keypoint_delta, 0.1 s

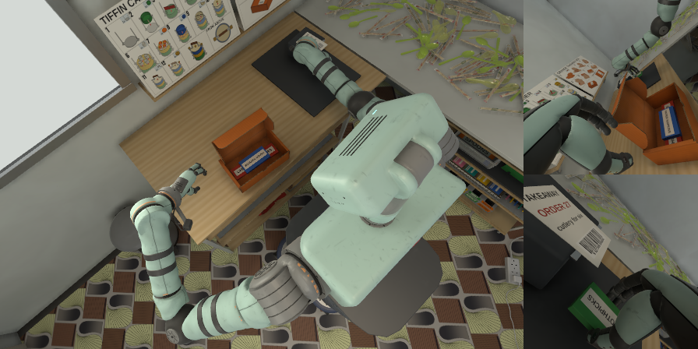R 160 947 820, 0 100 0, 83 0 55, 40, tips 13 12 105, 18 65 105, 4 65 105. L -254 754 268, 13 94 32, -36 35 -86, 36, tips 12 -15 104, 18 -63 105, 3 -64 105. Base. Camera 1764, -8 93 35, 100 9 0

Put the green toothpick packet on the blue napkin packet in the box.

R493471455514499507488499493t501511499i500493499m500495499 L500500499498501497502498504t500500500i500500500m500501500 B500500500
